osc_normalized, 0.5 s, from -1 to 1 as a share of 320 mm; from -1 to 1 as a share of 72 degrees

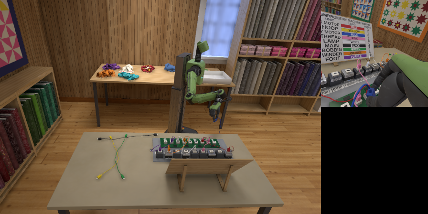R 455 -655 1026, 22 -34 -91, -38 -89 24, 5, tips 16 32 124, 16 60 126, 7 45 63, -10 43 56. Base. Camera 651 -2012 1801, -39 79 -47, 88 47 6

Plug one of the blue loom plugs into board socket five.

[-0.269, -0.351, -0.079, -0.063, -0.160, -0.407, 1.00, 0.000, 0.000, 0.000, 0.000, 0.000, 0.000, 0.000, 0.000, 0.000, 0.000, 0.000, 0.000, 0.000, 0.000, 0.000]
